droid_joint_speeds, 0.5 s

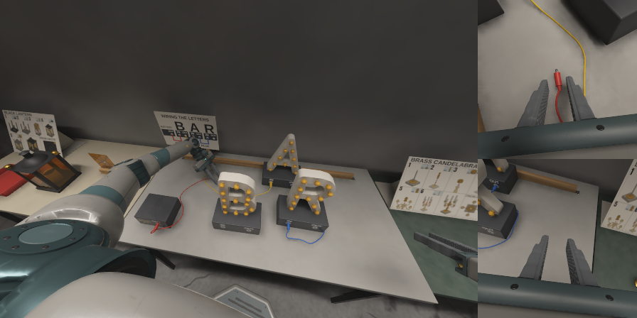R joints -40 76 25 130 -124 42 22, 510 -445 260, 67 22 -71, 33 -95 2, 33. L joints 45 43 -54 56 -80 78 -101, 618 355 34, -8 -59 -80, -99 14 0, 33. Torso joints 853. Base. Camera 129 30 781, 66 26 -71, 37 -93 0

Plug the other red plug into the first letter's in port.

[0.00, 0.00, 0.00, 0.00, 0.00, 0.00, 0.00, 0.74, -0.02, -0.03, -0.01, -0.02, -0.01, -0.03, -0.01, 0.74, 0.000, 0.000, 0.000, 0.000]
